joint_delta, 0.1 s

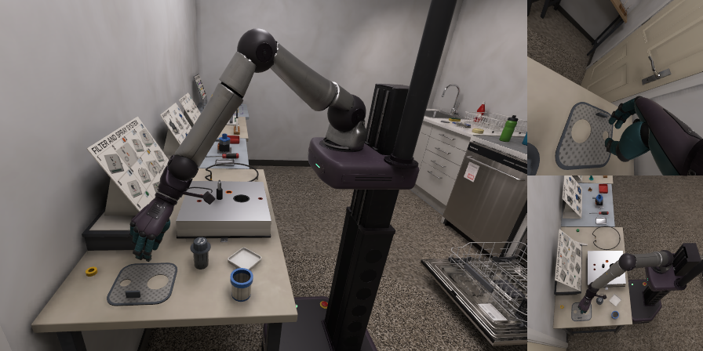R joints -19 63 -3 84 -84 -23 33, 625 235 104, 26 -10 -96, 35 94 0, 25, tips 15 27 124, 24 66 125, 6 67 125, -10 40 66, -22 39 60. Torso joints 884. Base. Camera 413 846 589, -11 -91 -40, -99 10 6

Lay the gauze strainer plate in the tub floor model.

R476585470349338395550499t500501500i500500500m500500500r500500500l500500500 B500500500
